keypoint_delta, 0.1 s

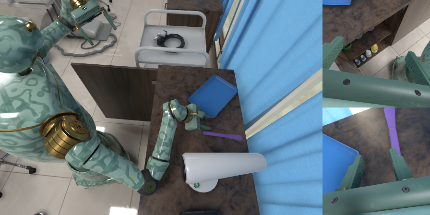R 216 691 320, 81 58 1, -7 11 -99, 46. L -253 441 621, 55 66 -50, -77 17 -62, 110. Camera 1653, 0 86 50, 100 0 0

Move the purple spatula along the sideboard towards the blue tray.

R504491489483528483476518483 L500500500500500499500500499
